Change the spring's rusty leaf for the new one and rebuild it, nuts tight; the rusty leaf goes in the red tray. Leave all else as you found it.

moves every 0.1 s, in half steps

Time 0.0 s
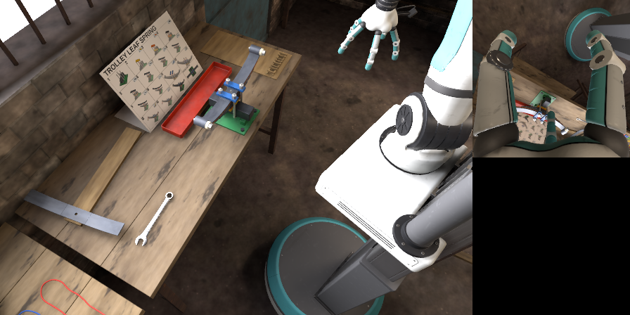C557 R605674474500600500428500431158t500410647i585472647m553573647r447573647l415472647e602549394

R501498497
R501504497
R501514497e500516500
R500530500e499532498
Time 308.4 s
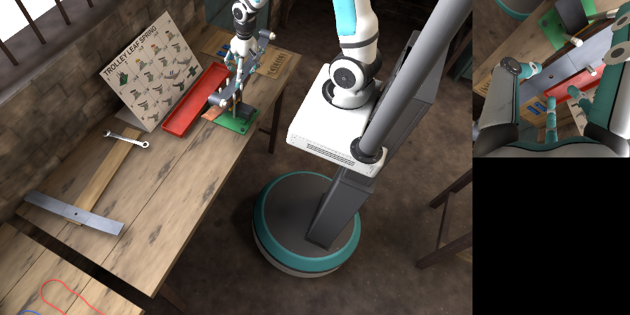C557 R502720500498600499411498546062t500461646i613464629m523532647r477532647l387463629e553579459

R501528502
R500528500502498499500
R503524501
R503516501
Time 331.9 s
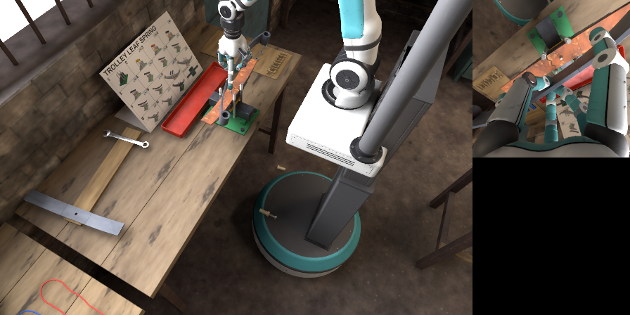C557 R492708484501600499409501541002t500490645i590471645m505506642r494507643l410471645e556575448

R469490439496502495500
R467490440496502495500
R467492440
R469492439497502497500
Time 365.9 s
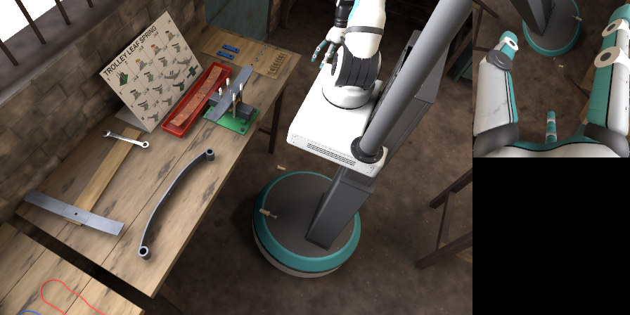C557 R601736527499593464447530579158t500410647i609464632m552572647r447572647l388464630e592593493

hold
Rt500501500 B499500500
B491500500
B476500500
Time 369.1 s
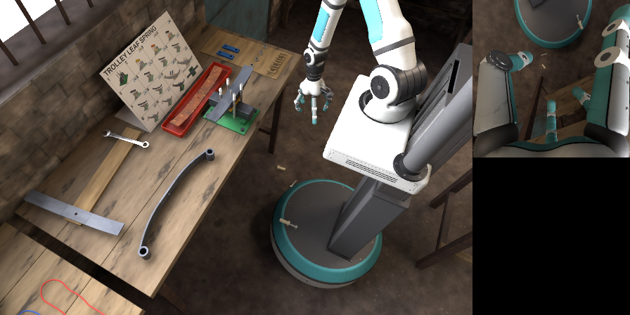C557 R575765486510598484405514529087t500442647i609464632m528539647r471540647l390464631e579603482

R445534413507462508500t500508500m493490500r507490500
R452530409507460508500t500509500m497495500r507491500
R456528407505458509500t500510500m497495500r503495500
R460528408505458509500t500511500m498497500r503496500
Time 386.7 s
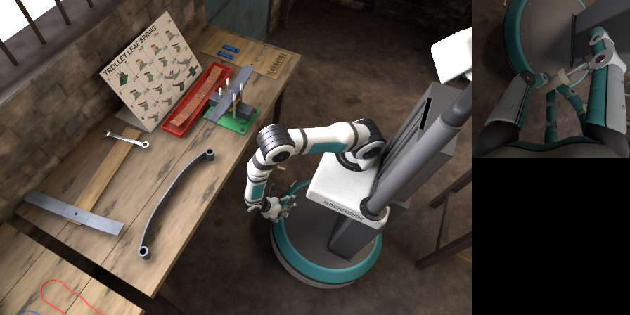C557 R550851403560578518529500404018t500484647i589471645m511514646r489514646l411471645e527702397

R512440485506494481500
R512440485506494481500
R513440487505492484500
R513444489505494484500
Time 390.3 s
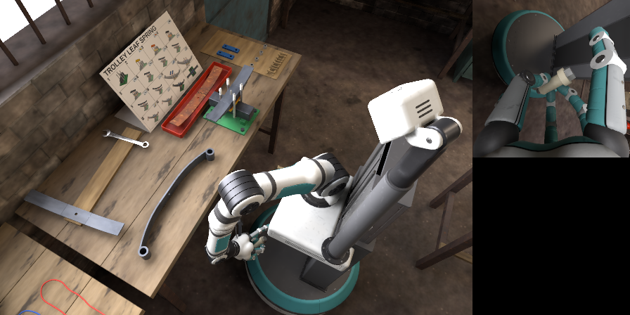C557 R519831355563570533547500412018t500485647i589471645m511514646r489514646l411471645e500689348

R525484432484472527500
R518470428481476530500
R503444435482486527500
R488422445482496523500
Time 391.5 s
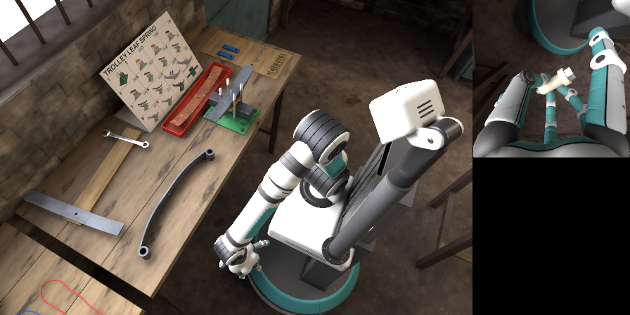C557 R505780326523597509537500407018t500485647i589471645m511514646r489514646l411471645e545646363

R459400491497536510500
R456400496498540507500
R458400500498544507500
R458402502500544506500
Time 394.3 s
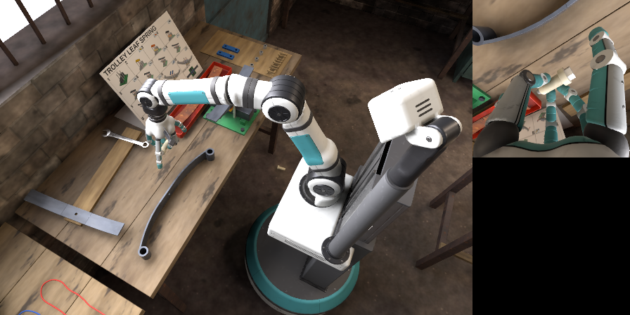C557 R430740422498600495409501541018t500485647i589471645m511514646r489514646l411471645e527652397

R481542536503518501500
R491546518503510501500
R501546508
R503542503500500500500
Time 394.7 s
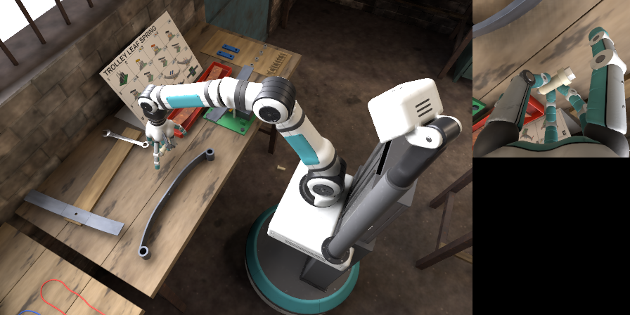C557 R428751426498600496412500547018t500485647i589471645m511514646r489514646l411471645e522656399

R503536501
R503530501
R503516501
hold
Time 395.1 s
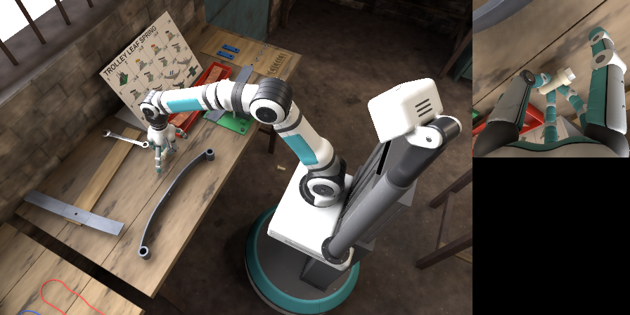C557 R427757426498600496412500547018t500485647i589471645m511514646r489514646l411471645e520658400

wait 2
R502498499
R502502499
R501510497500502500500
R501514497
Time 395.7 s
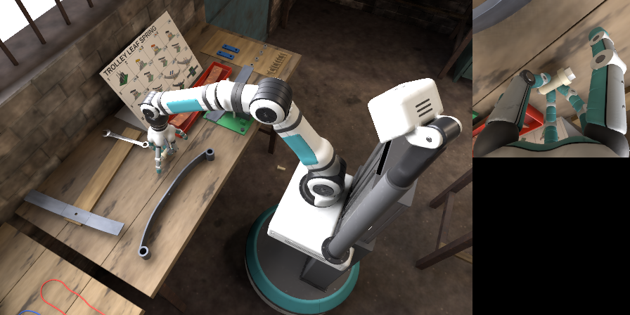C557 R427758426498600496412500547018t500485647i589471645m511514646r489514646l411471645e519658400

R501514497500502500500
R502512499
R502508499
R502504499
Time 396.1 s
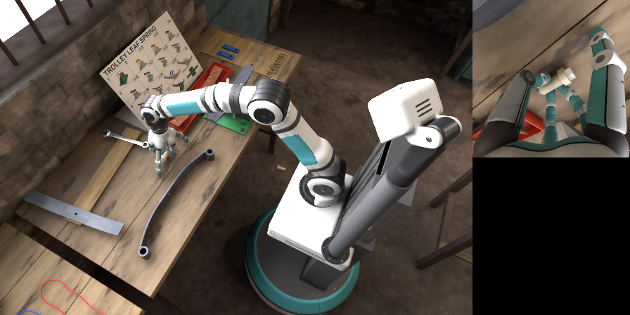C557 R427761426498600496412500548018t500485647i589471645m511514646r489514646l411471645e518659400

hold
hold
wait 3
R505496502
hold
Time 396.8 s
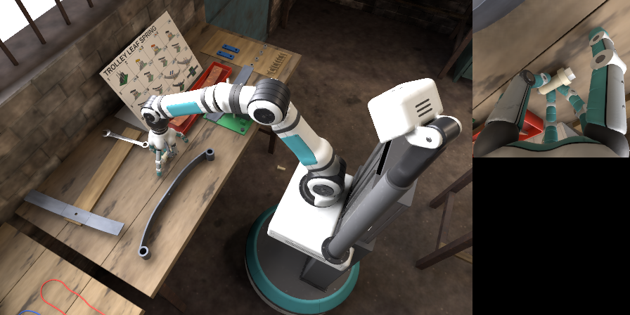C557 R427761426498600496412500548018t500485647i589471645m511514646r489514646l411471645e518659400

hold
Rt500520487m499487494
hold
Rt500516491m497491496r502491496
Rt500505498m500496499r500496499
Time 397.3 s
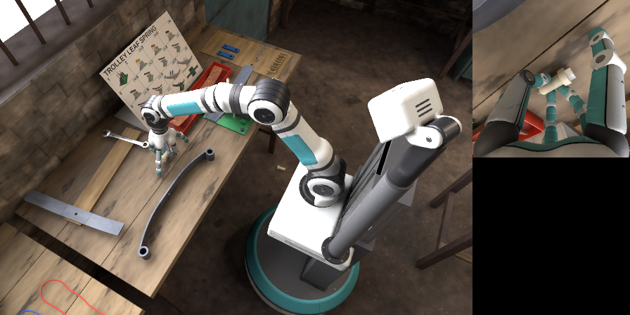C557 R427761426498600496412500548018t500485647i589471645m511514646r489515647l411471645e518659400

Rt500499500m501500500r499500500
Rt500499500
Rt500499499m501500499r499500499
Rt500500499m501500499r499501499
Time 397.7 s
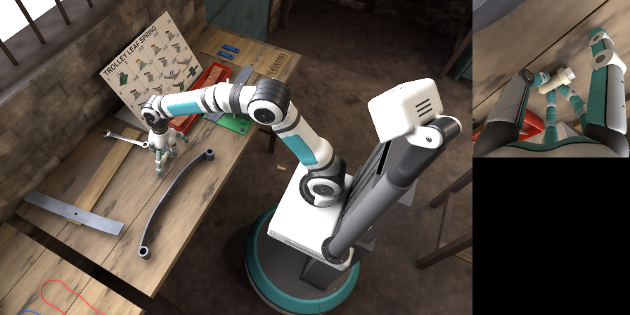C557 R427761426498600496412500548022t500482647i589471645m511516646r489516647l411471645e518659400

Rt500498500m503502500r497502500
Rt500492499i508498496m505506500r495506500l492498496
Rt500488499i513496492m506509500r494508500l485495491
Rt500488499i517494489m506510500r494509500l484495490
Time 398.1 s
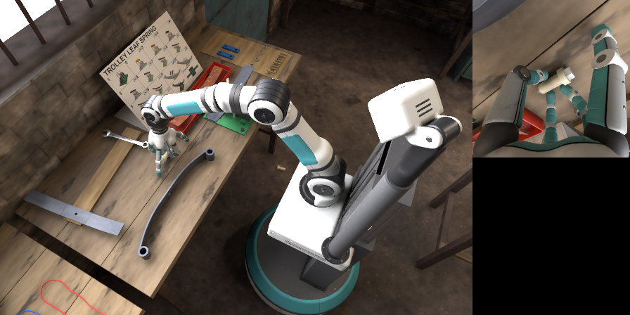C557 R427761426498600496412500548034t500475646i595469642m515520646r485520646l404469642e518659400

Rt500492500i515495489l485495490
Ri511496491
Ri507498494m501501500l493498494
hold
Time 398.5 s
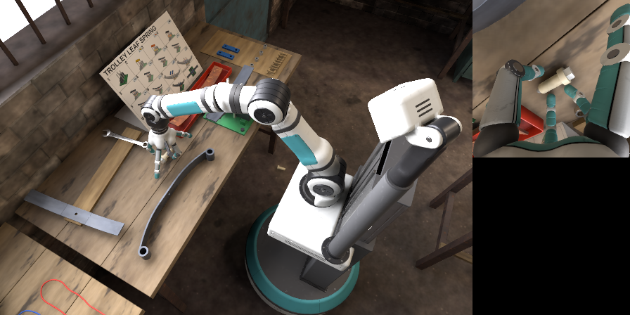C557 R427761426498600496412500548050t500467646i610464631m520527646r481526646l390464632e518659400

hold
hold
R503482501t500497500m501502500r498503500
R504462499
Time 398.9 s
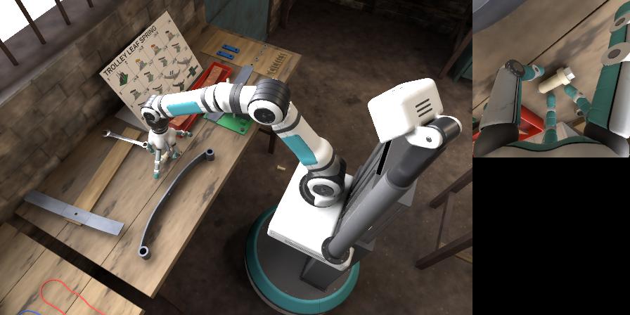C557 R427760426498600496412500548051t500467646i612463629m520527646r480527646l388464629e519658400

R506448494r499502500
R512440485502500499500
R529432467506500498500
R550432447506500498500
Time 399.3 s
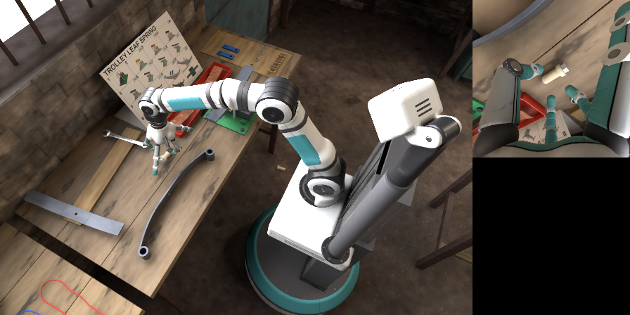C557 R430747422499600498412500548055t500464646i612463629m521529646r479529647l388464629e525654397

R577452442503500497500
R598478446501500497500
R608492451
R612496451
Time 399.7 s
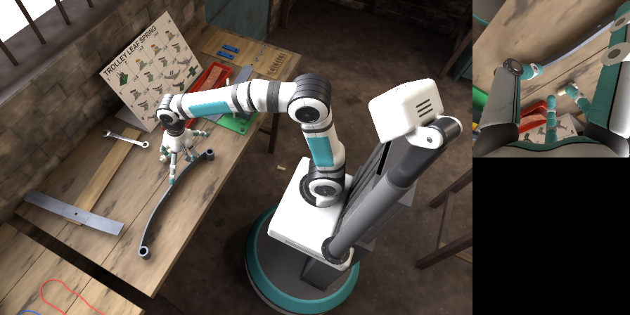C557 R450741409499600500412499548055t500464646i612463629m521529646r479529647l388464629e544644389

R614498457
R616500469499502498500
R617504496499504498500
R613506523499504498500
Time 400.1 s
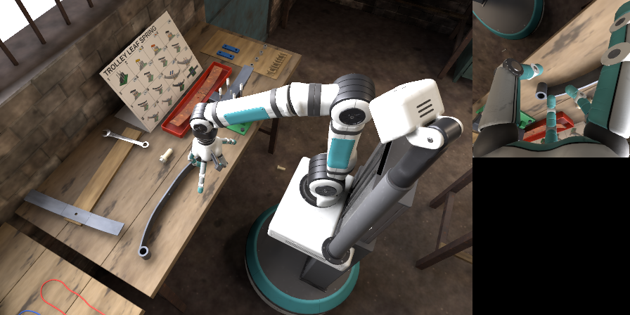C557 R475741403499600500413499549055t500464646i612463629m521529646r479529647l388464629e568640384

R605506553499506498500
R593508576499508498500
R585510587499508498500
R580508593499508498500
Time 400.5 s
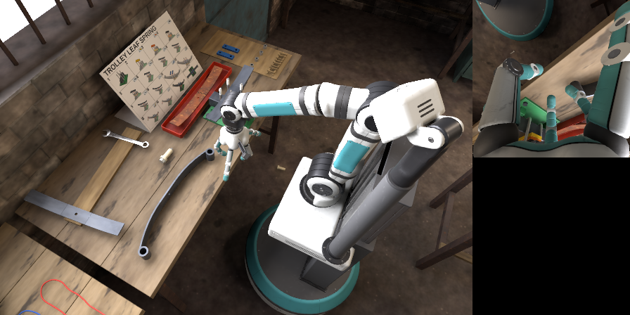C557 R496743417499600499416500554055t500464646i612463629m521529646r479529647l388464629e582641379

R578508594501508497500
R580512593502510499500
R585514589502512499500
R590518585501514497500
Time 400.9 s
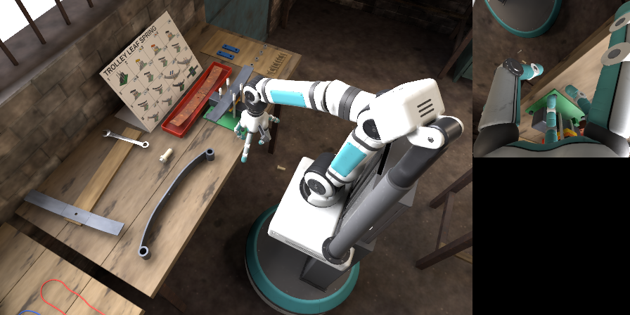C557 R514746436499600499420500560055t500464646i612463629m521529646r479529647l388464629e582642373

R591522581501518497500
R593526576501522497500
R598528570501524497500
R600532565504524499500
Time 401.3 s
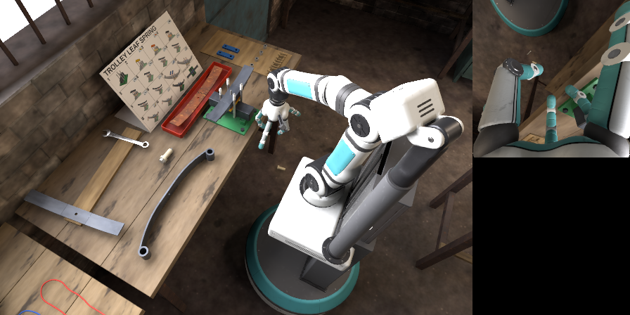C557 R534752452499600499430500571055t500464646i612463629m521529646r479529647l388464629e576641373

R602532564504526499500
R602532564501528497500
R600536565501528497500
R598540564501528497500
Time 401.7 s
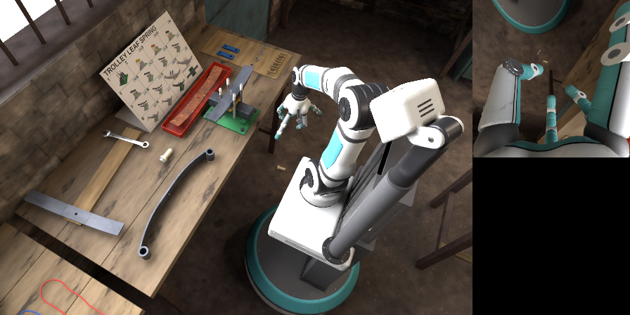C557 R556759465499600499446500584055t500464646i612463629m521529646r479529647l388464629e571640382

R593552561501528497500
R584564560501530497500
R569582559501532497500
R552596554501532497500
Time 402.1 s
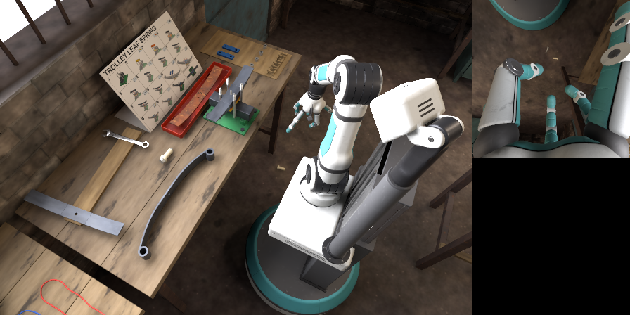C557 R574773478499600499466500594055t500464646i612463629m521529646r479529647l388464629e571642403

R535606547501532497500
R521612542502532499500
R512616536502530499500
R507618533502528499500
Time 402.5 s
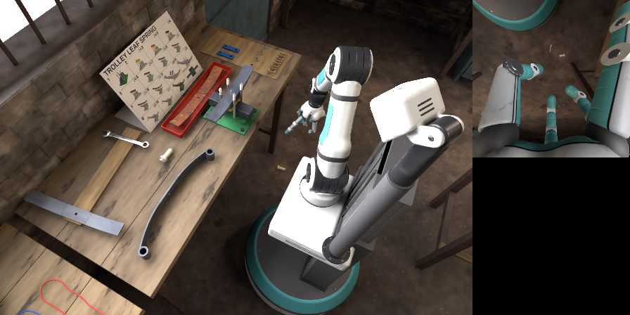C557 R579797487499600499489501599055t500464646i612463629m521529646r479529647l388464629e574652428

R505618534502528499500
R507618533502530499500
R507618532502530499500
R507616532502528499500
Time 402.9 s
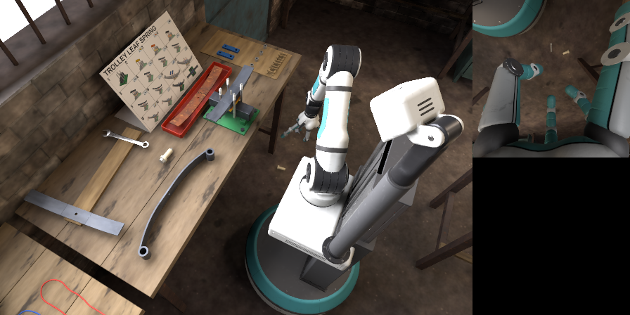C557 R580823494499600499511501599055t500464646i612463629m521529646r479529647l388464629e577669449

R506608530502526499500
R505598526502524499500
R503574520502518499500
R502546512502512499500
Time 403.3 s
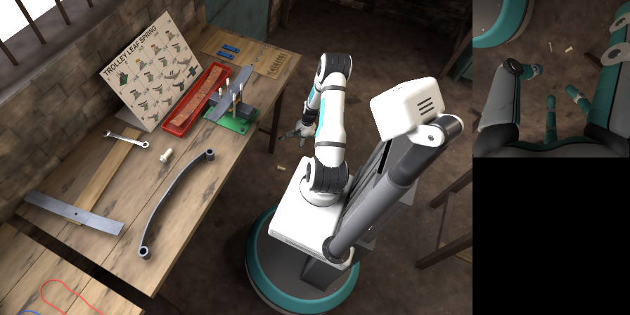C557 R581844500500600499528501596055t500464646i612463629m521529646r479529647l388464629e578687462

R501520504
R501506502
R500500500
hold
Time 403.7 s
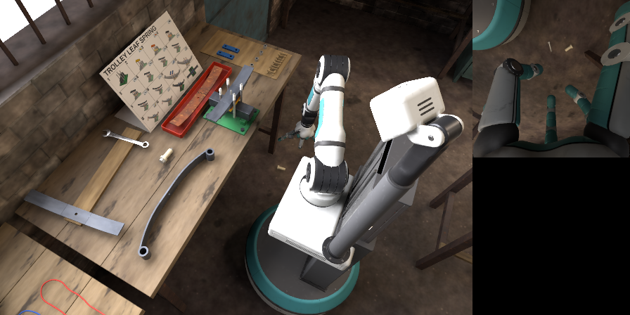C557 R581847500500600500530500595055t500464646i612463629m521529646r479529647l388464629e578690463

hold
hold
R499498498
R499498496
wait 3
R500500500
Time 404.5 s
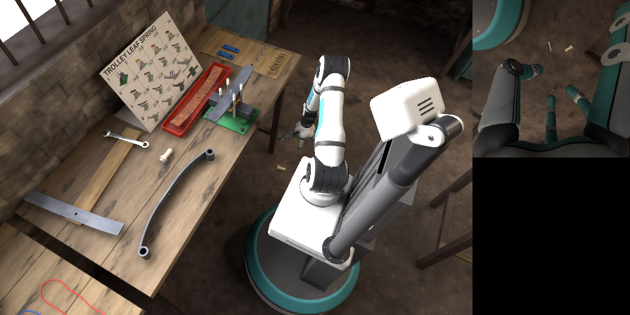C557 R581847500500600500530500595055t500464646i612463629m521529646r479529647l388464629e578689463

R499506498e500506500
R499512498e500514500
R499518498e499520498
R500524500e499526498
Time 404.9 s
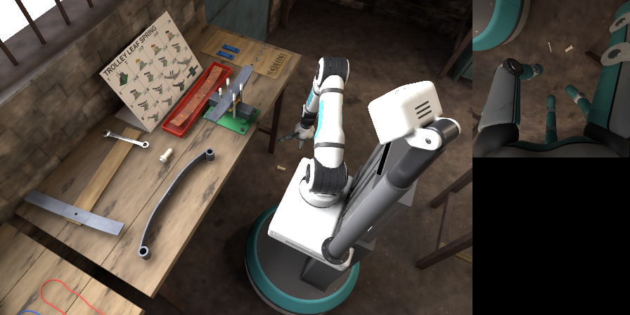C557 R581850500500600500530500595055t500464646i612463629m521529646r479529647l388464629e578692463

R499530498e500532500
R499536498e501538502
R500544500e501544502
R500550500e501550504
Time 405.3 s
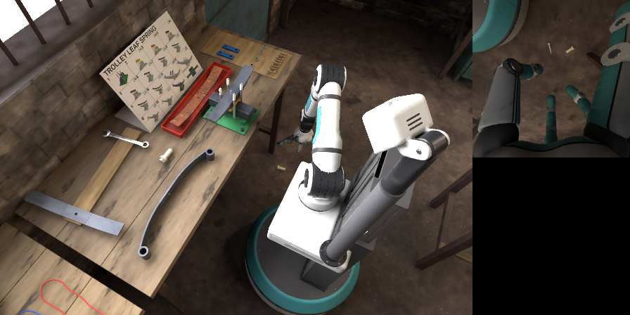C557 R581858500500600500530500595055t500464646i612463629m521529646r479529647l388464629e578701463

R499546498e501546502
R499540498e500542500
R499538498e500540500
R502538499e500540500
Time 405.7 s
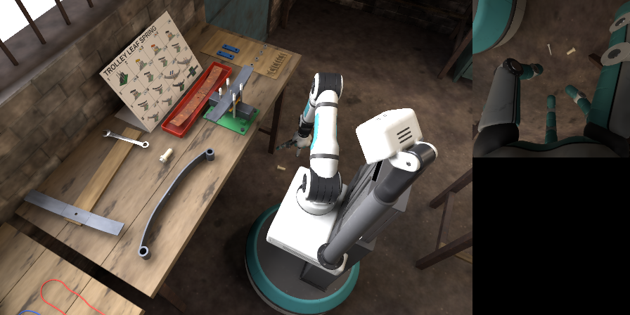C557 R581868500500600500530500595055t500464646i612463629m521529646r479529647l388464629e578711464

R502538499e500540500
R499540498e500540500
R499538498e500538500
R499536498e500536500
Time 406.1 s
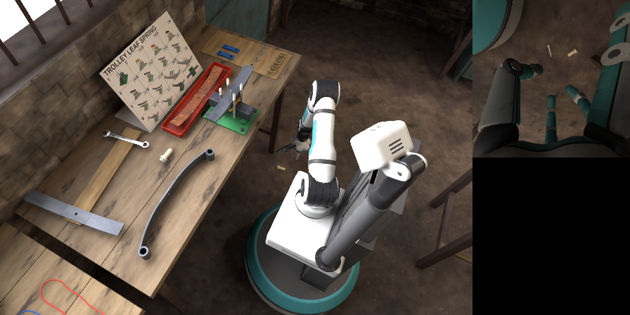C557 R581878500500600500530500595055t500464646i612463629m521529646r479529647l388464629e578720464

R500534500e500536500
R500534500e500538500
R500536500e500538500
R499536498e500538500
